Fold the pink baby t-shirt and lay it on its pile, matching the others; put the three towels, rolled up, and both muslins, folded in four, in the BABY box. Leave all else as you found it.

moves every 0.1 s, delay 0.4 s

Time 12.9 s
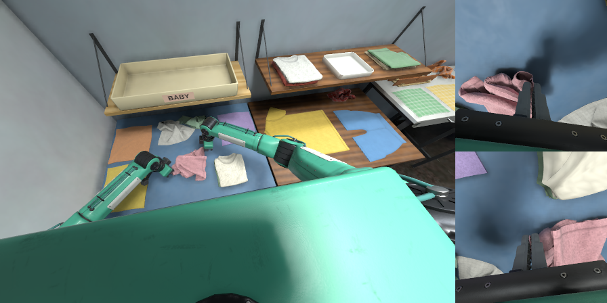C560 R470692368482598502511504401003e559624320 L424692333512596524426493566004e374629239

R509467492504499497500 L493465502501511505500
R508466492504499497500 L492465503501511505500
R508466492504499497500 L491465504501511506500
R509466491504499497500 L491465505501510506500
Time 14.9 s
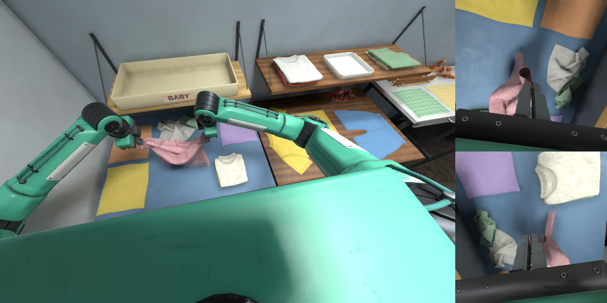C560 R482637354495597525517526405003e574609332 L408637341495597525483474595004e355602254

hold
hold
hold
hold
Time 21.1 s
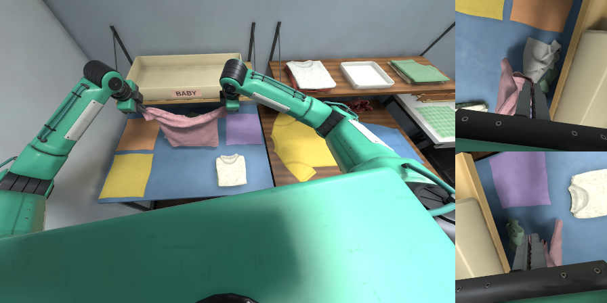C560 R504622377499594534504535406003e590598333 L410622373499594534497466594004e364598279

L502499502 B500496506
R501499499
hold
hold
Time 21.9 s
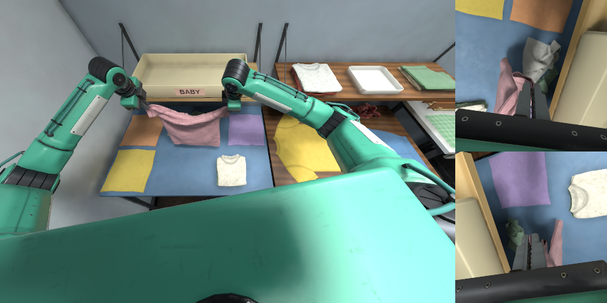C560 R506622377500594534499534406003e591599333 L412622378500594534500466594004e367598281

hold
hold
hold
hold
hold
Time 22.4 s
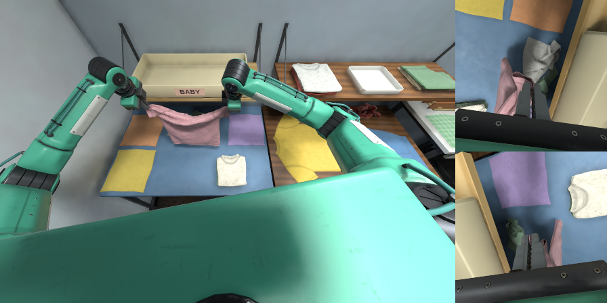C560 R506622377500594534499534406003e591599333 L412622378500594534500466594004e367598282

hold
R498500485498500500500e499499501 L495501484498500500500
R494502470496500500500e501492504 L489503470496500500500
R493502464496500500500e502484507 L486503465496500500500
R493501466496500500500e503481508 L487503465495500500500
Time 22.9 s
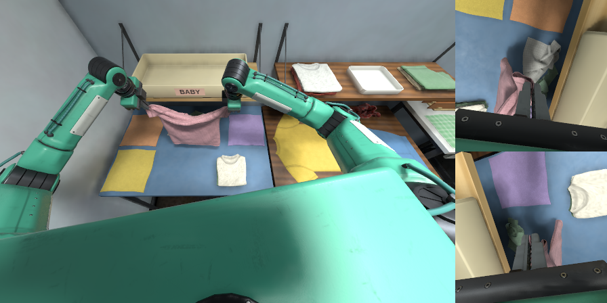C560 R506622377500594534499534406003e591599333 L412622378500594534500466594004e367598282

R494502467495500500500e501481508 L488504467495500500500
R495503468494500500500e499482508 L489505468495501500500
R495504468495500500500e497491505 L489504468495501501500
R494503468495500500500e495493505 L490503468495500501500
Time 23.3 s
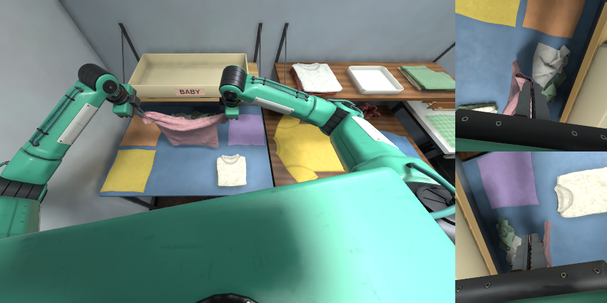C560 R504623365500596530499530404003e592595335 L407623366500595530500470595004e362598275

R494503468495500500500e494493505 L491504468495500500500
R494502469496500500500e494496504 L491504468495500500500
R495503468495500500500e493492505 L492504468495500500500
R495503467495500500500e493493505 L493503468495500500500
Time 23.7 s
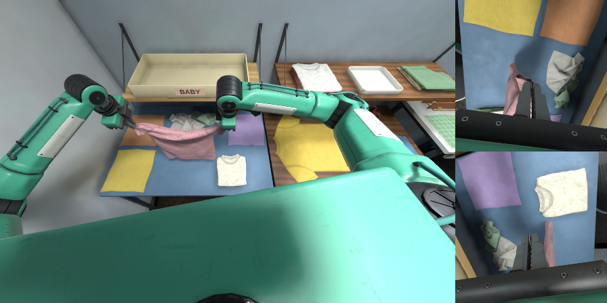C560 R501625351500597523499523403003e592589337 L402625352500597523501477597004e356597264

R495503465495500500500e490501503 L493503465495500500500
R494503463495500500500e488500504 L492503463495500500500
R494503463495500500500e488494506 L492503463495500500500
R494502463495500500500e487499504 L493503463494501500500
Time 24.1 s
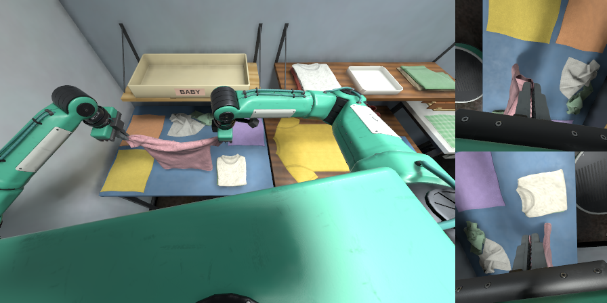C560 R498627338501599516499516401003e589586340 L398628339500599516500484599004e351594254

R495503466495500500500 L494503466495501500500
R496504468495499500500 L495503469495500500500
R497504473496500500500 L496504472496500500500
R497505477496500501500 L497504477497500500500
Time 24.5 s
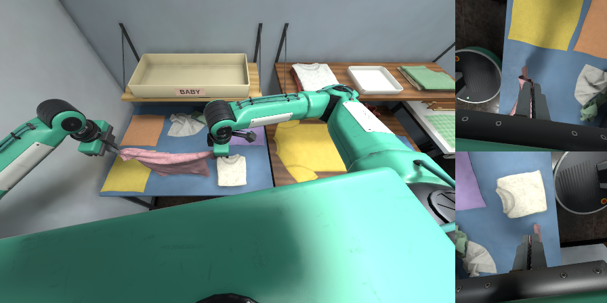C560 R495628323500600509499509400003e584584342 L394629323500600509500491600004e345588242

R498505484497500501500 L498505483497500500500
R500506489498500500500 L499506489
R501508495 L500507496
R501510499 L501510500
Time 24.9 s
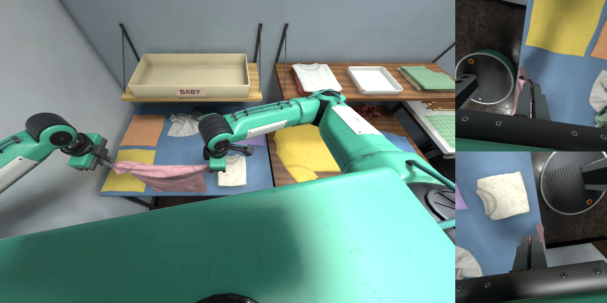C560 R492630310500600503499503400003e578589342 L391632310500600503501497600004e342581231

R501513502 L501513502499500500500
R501515503 L501514502
R501516504 L501515504
R502516505 L501516505
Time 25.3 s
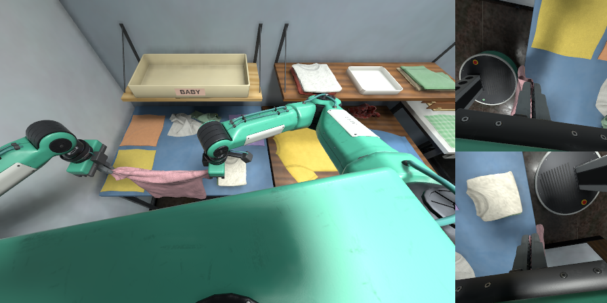C560 R492634306500600500499500400003e577592341 L390635307500600501501499600004e341578228

R501517509 L501517509501500501500
R501519515501500500500 L501518515
R501520521502500500500 L502519522502500500500
R502521526503500501500 L501520526503500500500
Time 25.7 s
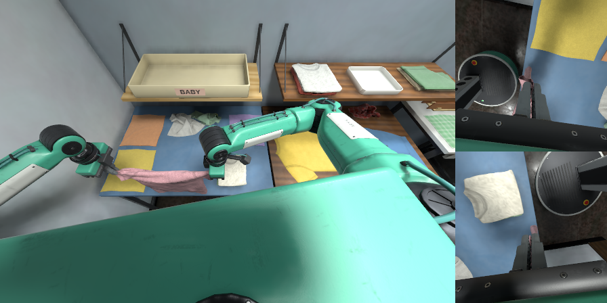C560 R492641308500600500499500400003e578595339 L390642309501600500501500600004e342582229

R501520527503500501500 L501520527503500500500
R501520527503500500500 L501519527503500500500
R501519525503500500500e504507496 L501518525503500501500
R501519523 L501519523503500501500
